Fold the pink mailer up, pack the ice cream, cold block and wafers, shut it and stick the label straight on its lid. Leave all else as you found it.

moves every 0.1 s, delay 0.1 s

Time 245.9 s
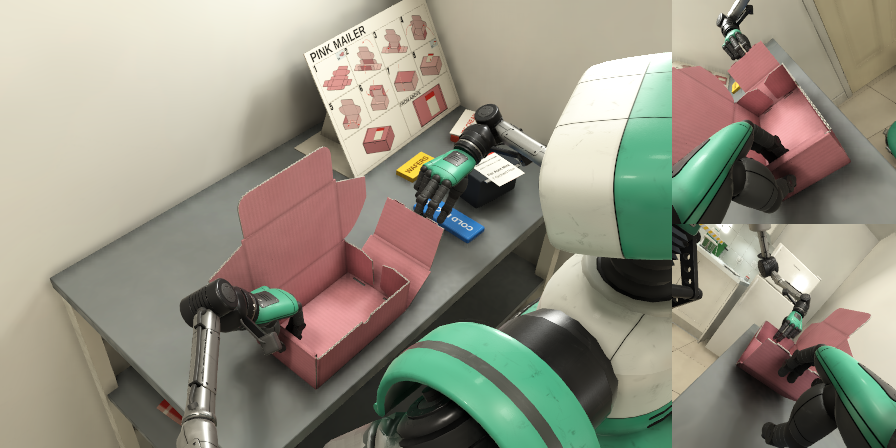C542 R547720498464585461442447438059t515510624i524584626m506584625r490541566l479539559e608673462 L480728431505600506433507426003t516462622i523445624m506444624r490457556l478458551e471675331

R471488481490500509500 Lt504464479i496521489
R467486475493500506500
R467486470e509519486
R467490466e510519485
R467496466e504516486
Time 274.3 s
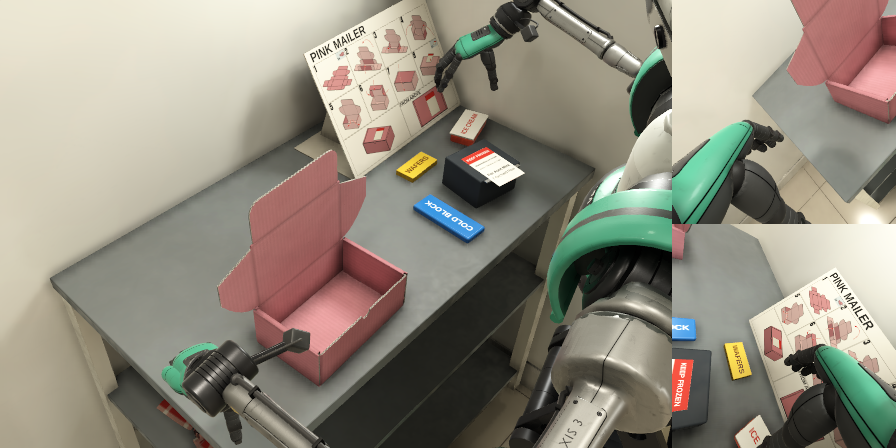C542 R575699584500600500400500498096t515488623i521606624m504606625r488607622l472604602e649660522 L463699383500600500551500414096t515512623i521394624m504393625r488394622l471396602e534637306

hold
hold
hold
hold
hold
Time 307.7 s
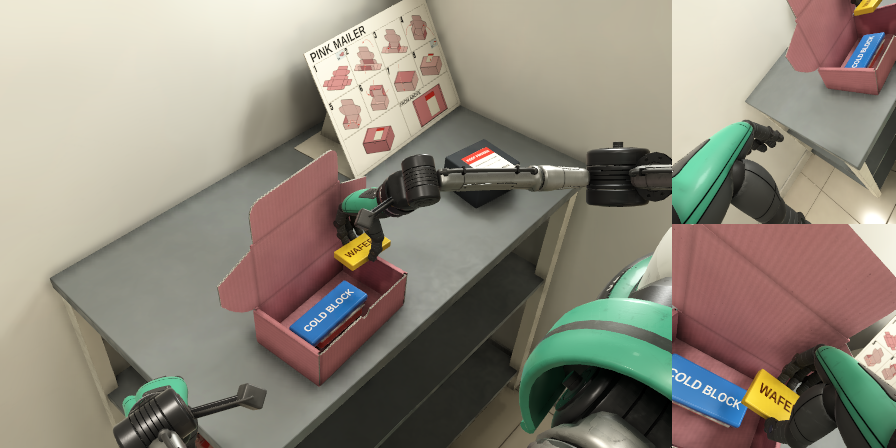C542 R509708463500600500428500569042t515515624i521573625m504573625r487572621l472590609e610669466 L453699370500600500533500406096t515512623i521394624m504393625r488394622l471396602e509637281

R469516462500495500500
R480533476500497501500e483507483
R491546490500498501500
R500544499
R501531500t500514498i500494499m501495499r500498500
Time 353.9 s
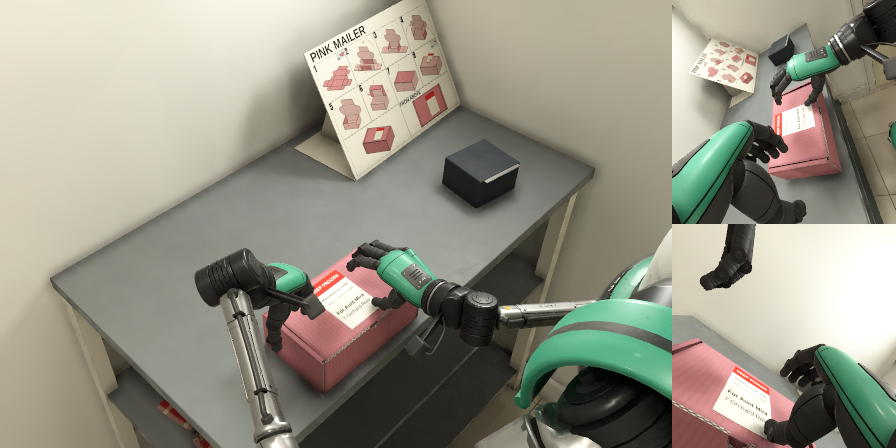C542 R516713449453574547447433553057t514514624i521586625m504586626r488586621l472587610e636697430 L485697414499600500459499409063t515492624i521415625m504414625r488414622l473412609e503666319

R500501502t502488500 L498499498t500505500i500495500m500495500r500495500l500496499
R500493502t502488500 L496497494t500511500i500489500m500490500r500490500l500492498
R502480502t502483499i500504500m500504500r500504500l500504499 L495495490t500515500i500485500m500485500r500486500l499488496
R507465502t501480498i500509500m500509500r500509500l500507497 L496493488t501516499i500485499m500484500r500487500l499488494
R518463505t500487499i500514500m500514500r500513500l500510496 L496493488r500491500
R532472509t499490499i500516499m500517500r500514500l500512495 L496493488i500495499r500493499
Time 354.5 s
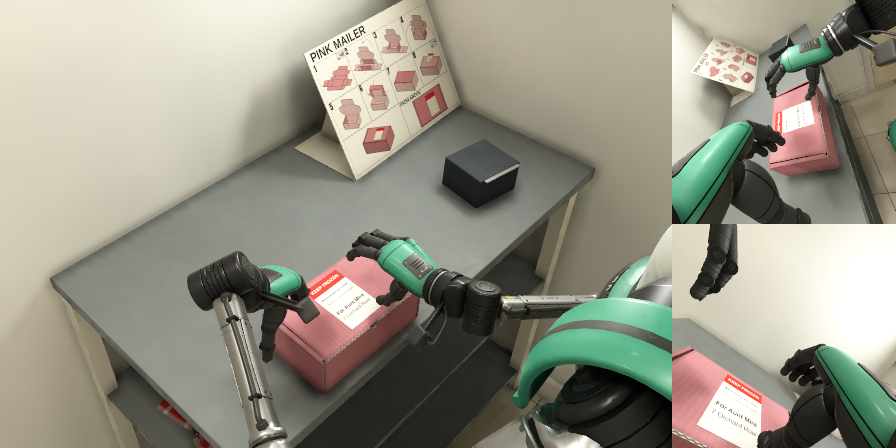C542 R517704451453575547447433553083t516494624i521592626m504591626r488592622l473591609e638696431 L483695410499600500459499409096t515509624i521397625m504397626r487398622l472400605e503664315

R542483512r500509500e540491515 L496494489m500498500
R545487514t499499500r500507500l499507496e545486517 L496494489
R546489514500499500500r500504500l499506497e547482517 L496494489500500499500r500499500
R546489513r500503500e549478516 L496493489
R546490513e548473516 L496496491
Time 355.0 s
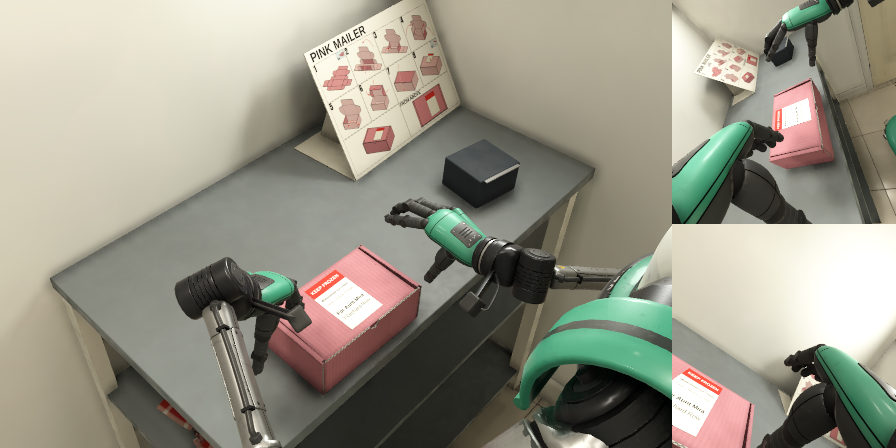C542 R539696457452575546447433552096t515488623i521605624m504606626r488606622l472602604e661689439 L481691404500600500459500409096t515512623i521394624m504394625r487393621l473399604e503663311

R545489513e548466517 L498497495
R536492511e537469514
R519496506e519483507
hold
hold
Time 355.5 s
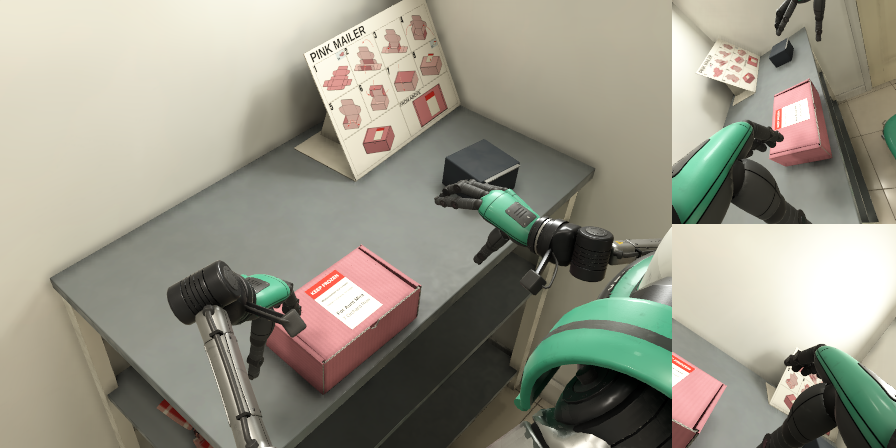C542 R555692462452575546447433552096t515488623i521605624m504606626r488607622l472605602e675678444 L480690403500600500459500409096t515512623i521394624m504394625r487393621l473399604e503662310

hold
hold
hold
R501499500
R502499499 L500500501
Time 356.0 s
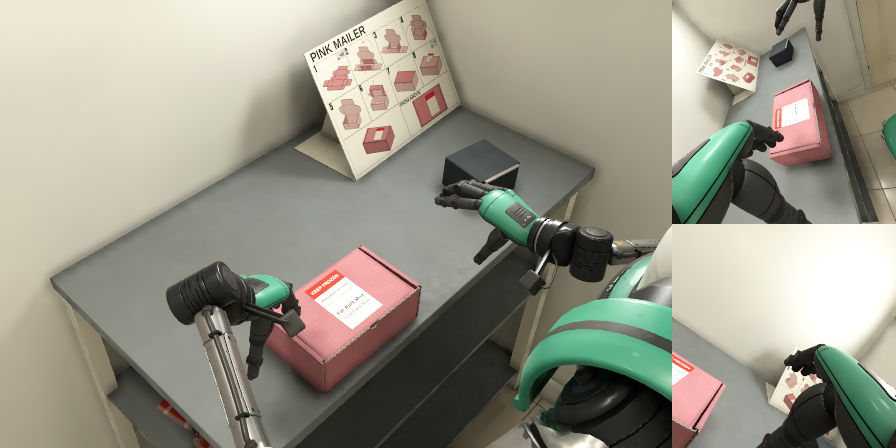C542 R555692462453575547447433552096t515488623i521605624m504606626r488607622l472605602e675678444 L480691403500600500459500409096t515512623i521394624m504394625r487393621l473399604e502662310

hold
hold
hold
hold
hold
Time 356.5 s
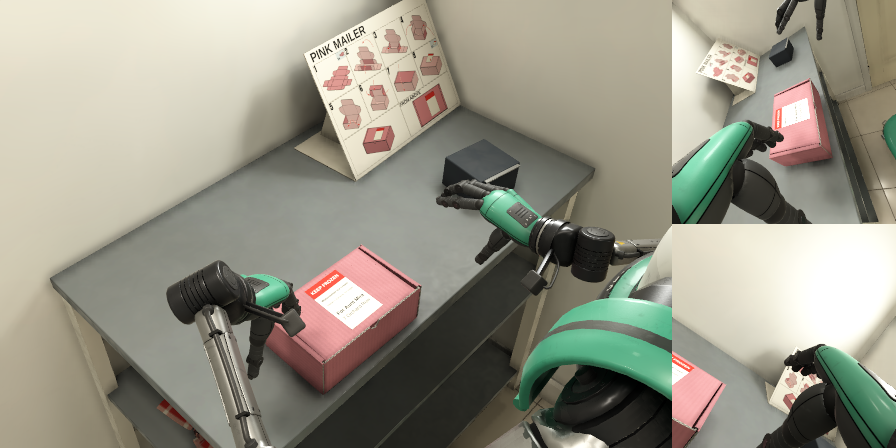C542 R555692461453575547447433552096t515488623i521605624m504606626r488607622l472605602e675678444 L480691403500600500459500409096t515512623i521394624m504394625r487393621l473399604e502662311

hold
hold
hold
hold
hold
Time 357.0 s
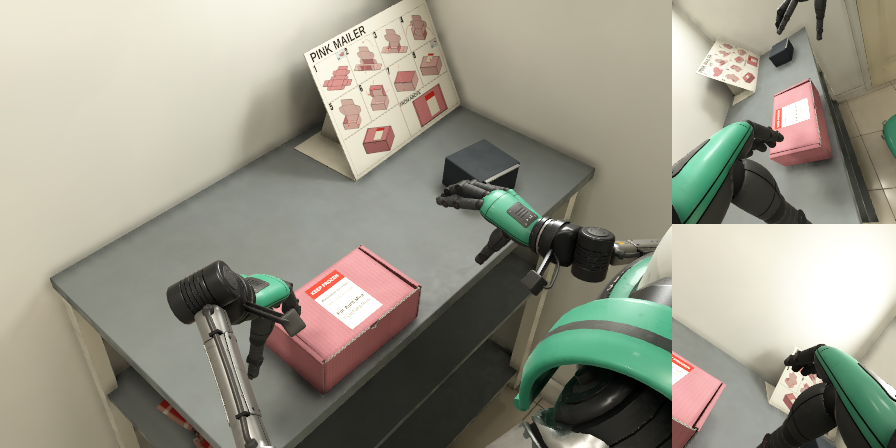C542 R555692461453575547447433552096t515488623i521605624m504606626r488607622l472605602e675678444 L480691403500600500459500409096t515512623i521394624m504394625r487393621l473399604e502662311

done
